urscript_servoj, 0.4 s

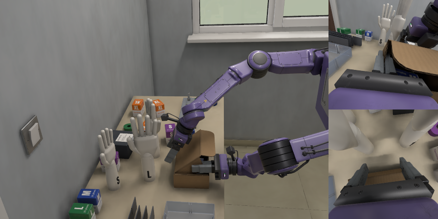R joints 95 -2 52 49 82 54 40, 706 -15 88, 48 2 -88, 5 -100 0, 89. L joints 82 18 50 96 -49 110 98, 596 86 96, 100 8 -3, 8 -100 4, 7. Torso joints 769. Base. Camera 507 1106 896, 16 -87 -47, -99 -15 -6
servoj([1.6614, -0.0391, 0.9074, 0.8512, 1.4243, 0.9454, 0.6939]) # right
rq_move(13) # right
servoj([1.4332, 0.3171, 0.8670, 1.6840, -0.8567, 1.9130, 1.7033]) # left
rq_move(237) # left
set_torso([0.769])
set_base([0.000, 0.000, 0.0000])

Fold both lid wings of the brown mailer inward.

servoj([1.6033, -0.0754, 0.9135, 0.7672, 1.4426, 0.9560, 0.6451]) # right
servoj([1.4318, 0.3163, 0.8656, 1.6811, -0.8614, 1.9148, 1.7073]) # left
rq_move(255) # left
set_base([0.000, 0.000, 0.0001])
